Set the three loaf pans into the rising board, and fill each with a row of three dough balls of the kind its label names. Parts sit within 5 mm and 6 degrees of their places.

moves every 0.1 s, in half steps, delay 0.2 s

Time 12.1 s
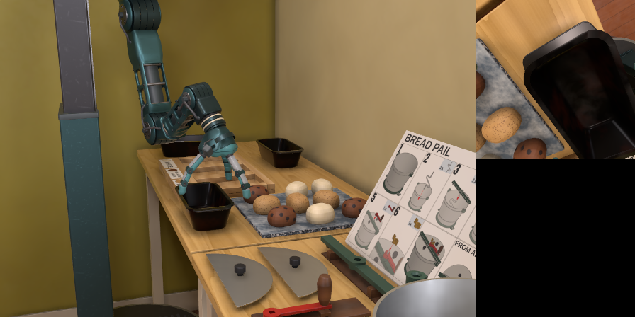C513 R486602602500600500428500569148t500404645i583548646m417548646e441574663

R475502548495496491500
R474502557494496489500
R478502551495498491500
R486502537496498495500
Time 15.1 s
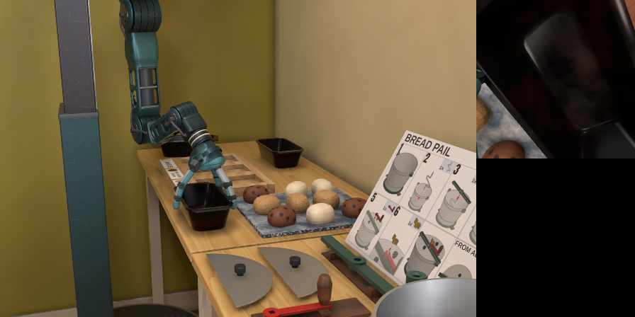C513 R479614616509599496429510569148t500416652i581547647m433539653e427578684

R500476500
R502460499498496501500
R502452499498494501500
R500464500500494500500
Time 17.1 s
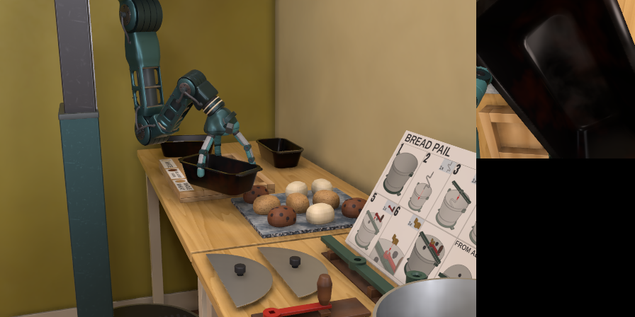C513 R489595639507600501401507513141t500421654i578545648m442533654e431578680

R509498552502464499500
R507498553501464502500
R505498554500464500500
R503498554502464499500
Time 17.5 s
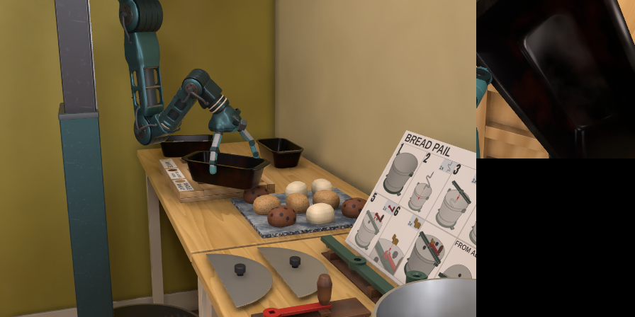C513 R491595650506600503401506489141t500421654i578545648m442533654e430578681

R503498554502466499500
R501498553502466499500
R497498555502464499500
R495498555504464499500
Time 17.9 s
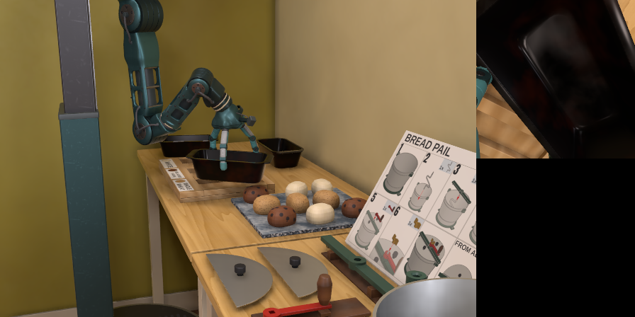C513 R492595661505600505407507463141t500421654i578545648m442533654e429578683

R494498553504464499500
R492502554502464499500
R488512564501466497500
R482522571501472497500
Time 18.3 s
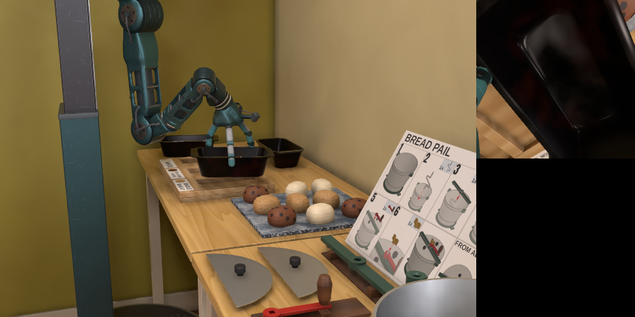C513 R491596673504600508421508439141t500421654i578545648m442533654e427578684

R483534551502484499500
R490544525
R496542508
R501532502
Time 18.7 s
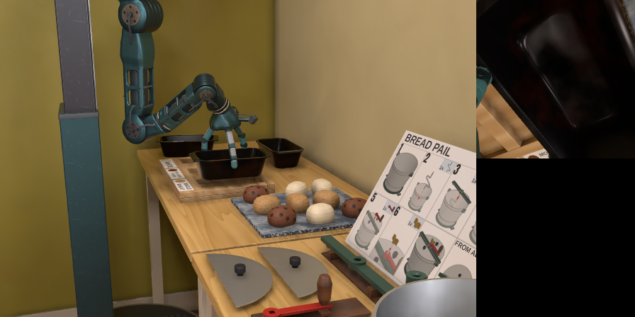C513 R487605685503599510430509429141t500421654i578545648m442533654e419578688

R502524499
R499522498
R499514498t500499500i491495505m500500501
Rt500492496i497498502m487508497
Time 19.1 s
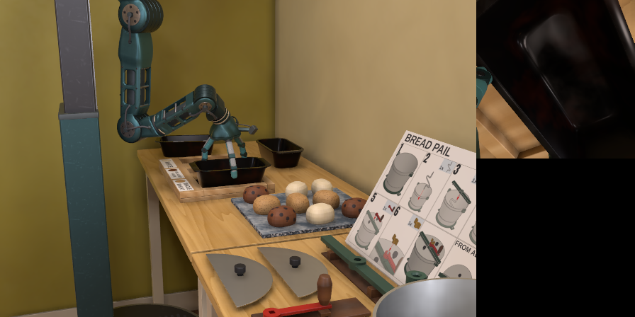C513 R488609685504599510430510429141t500421654i578545648m442533654e416577689

Rt500487494i501500500m479512494
Rt500488494m480512493
Rt500491495i501500500m486508494
Rt500497499m495503498
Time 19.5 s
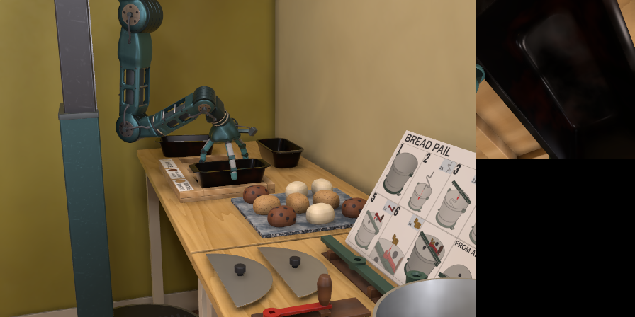C513 R488610684504600509430509429148t500409649i580546648m424544650e415577689

Rt500500501m499500500
Rt500502501
hold
Ri498499501
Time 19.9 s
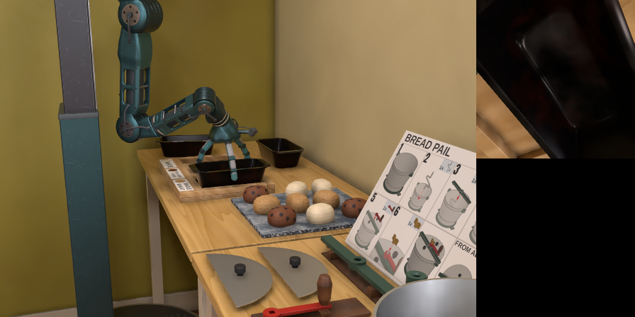C513 R488610685504599510430509429148t500407648i581547647m419547648e416577689

hold
hold
R499500498i498499501
R501500497
R503500497i498499501
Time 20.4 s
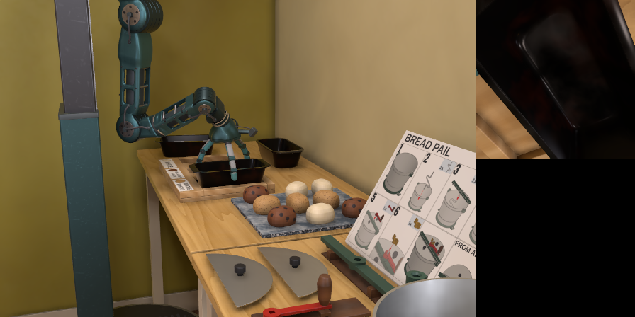C513 R488610684504599510430510429148t500408648i580546648m419547648e416577689

R500500496
Ri499500500
Ri501500500
hold
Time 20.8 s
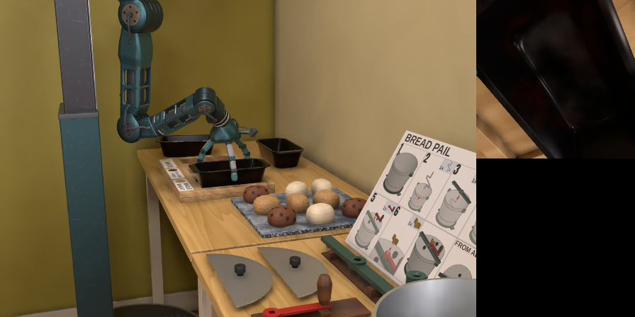C513 R488610684504599510430510429148t500407648i579546648m419546648e416577689

hold
R502480499
R503460503
R512450515500498500500
R525450531500494500500t500498499i502501498m499501499
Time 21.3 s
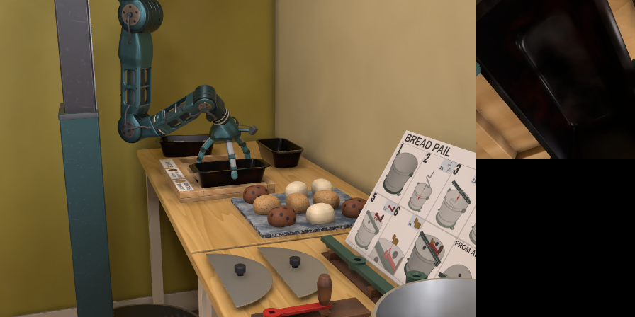C513 R488606684504599510430510429148t500408648i580546648m419546648e418578688

R542464555497486499500t500496498i503502497m497502498
R556482575497478499500
R558494587497474499500m498501498
R556500588496472500500t500499499
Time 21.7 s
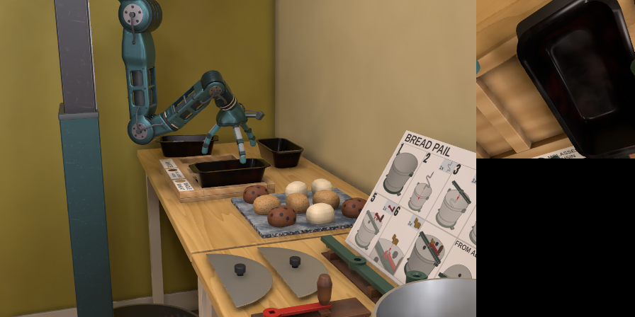C513 R496598695503600508437508423148t500404646i582547646m417548646e429578685

R553500591496470500500
R551500592497468499500
R549500593497468499500
R547500591497470499500
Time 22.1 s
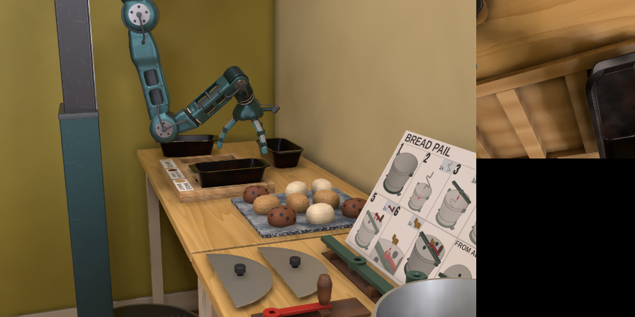C513 R508598714502600505456505410148t500404645i583548645m417548645e444576687

R544500595497470499500
R541500592497470499500
R530500570499468498500
R519500546500466500500
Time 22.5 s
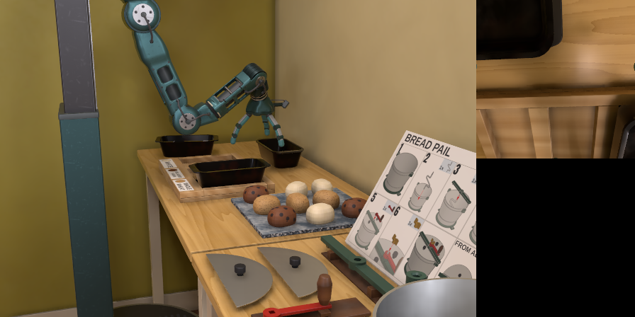C513 R518598734501600502478502403148t500404645i583548645m417548645e458571696

R514498531500464500500
R512498527500464500500
R512500527500464500500
R510500528500464500500
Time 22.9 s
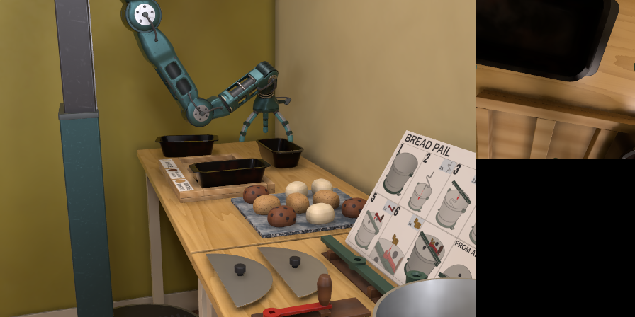C513 R522598743500600501504501400148t500404645i583548645m417548645e466567701

R509500529500464500500
R510500528499466498500
R510500528500466500500
R511500530498464501500
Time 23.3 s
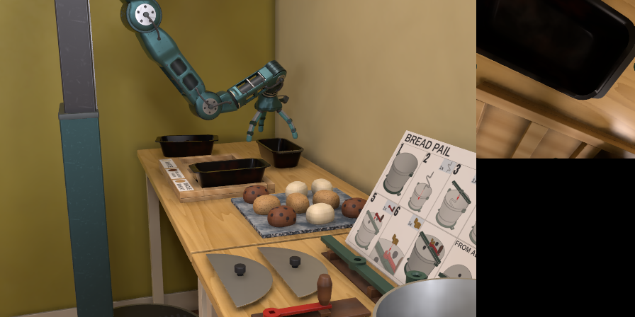C513 R524598749501600501531501405148t500404645i583548645m417548645e472562706

R511502530498464501500
R511502530500466500500
R512502532500466500500
R510504533500466500500t500504503i498499502m502499502
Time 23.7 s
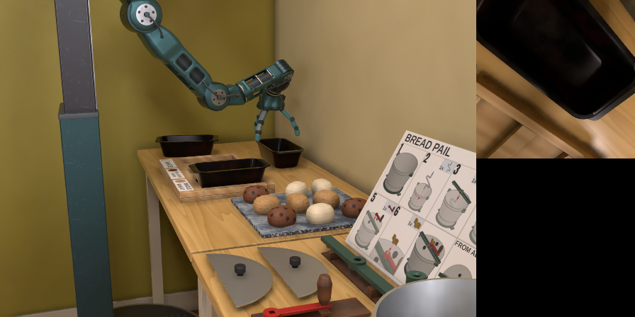C513 R527599756500600500558500418148t500404645i583548645m417548645e479555711

R510508528500472500500t500503501i498499501m503499501
R508512521500480500500t500506503i493496504m507496504
R502508512t500500499i499500501m501499501
Rt500502501i496498502m504498502
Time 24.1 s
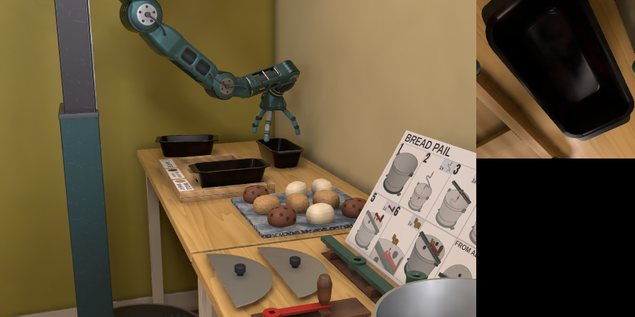C513 R528601762500600500572500431148t500408648i579546648m421546648e484547717

Rt500505502i493496503m507496503
Rt500498499i499500500m499500500
R502500499500498500500t500498499i500500501m499500500
Ri503502499m497502499
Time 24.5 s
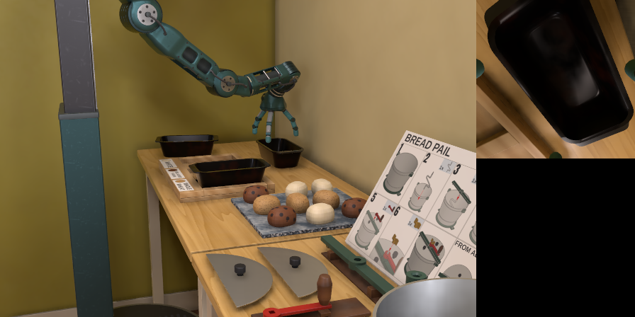C513 R528601762500600500572500430148t500411648i575543650m425544649e484547717

R500502500t500497499i504502498m496502498
R497520499t500496498i506503496m495503496
R497538499
R499546498m497502498
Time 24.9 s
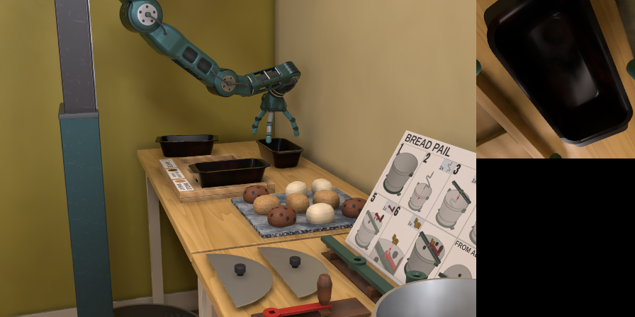C513 R528604762500600500573500431148t500405646i581547647m419547646e484547718

R500544500t500501501i500500501m500500501
R500534500i499499501
R500524500t500502501
R500512500
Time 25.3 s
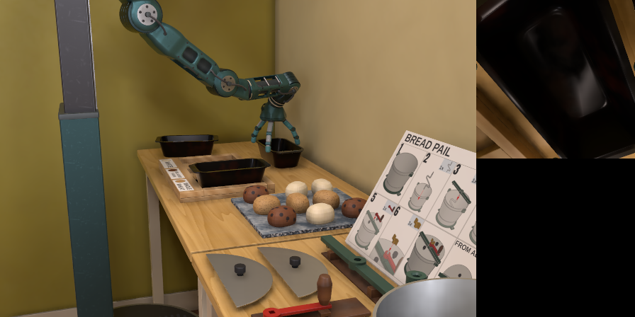C513 R528612762500600500573500431148t500405646i583548646m418548646e484547718

hold
hold
Rt500501501i497498502m504498502
Rt500507504i493496505m508495505
Rt500511506i490494505m511494505
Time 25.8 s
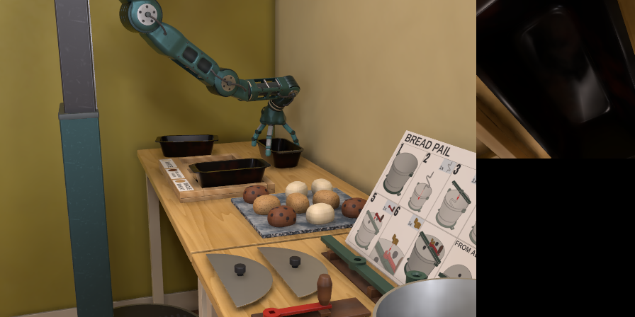C513 R528613762500600500573500431148t500406646i581547647m419547647e484546718

Rt500510505i497498502m510494504
Rt500508503i502501499m507496502
Rt500506501m502499501
Rt500498499i498499501m504498502
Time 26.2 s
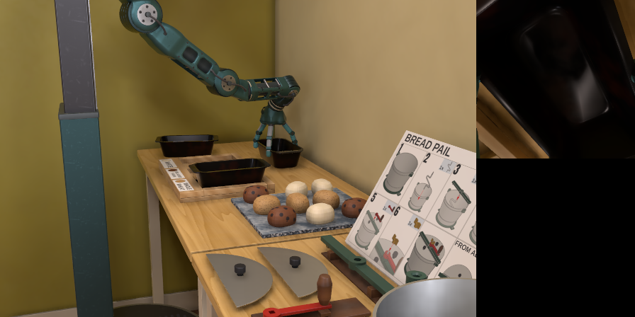C513 R528613762500600500573500431148t500417652i578545649m429541652e484547718

Ri492495504m508495503
Rt500501500i487492505m513492503
Rt500504501i486492505m513492503
R500500500
R500490500
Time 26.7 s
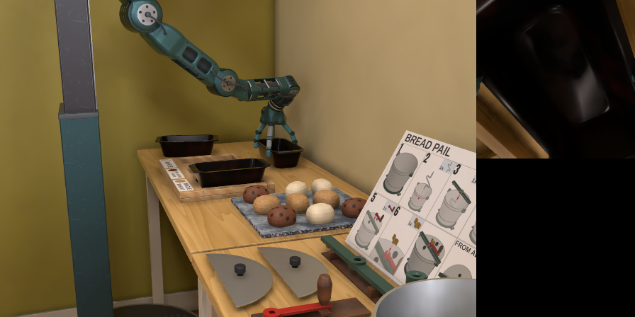C513 R528613762500600500572500431148t500418652i576544650m434538653e484547718

R500476500
R503454501
R500436500
R500430500
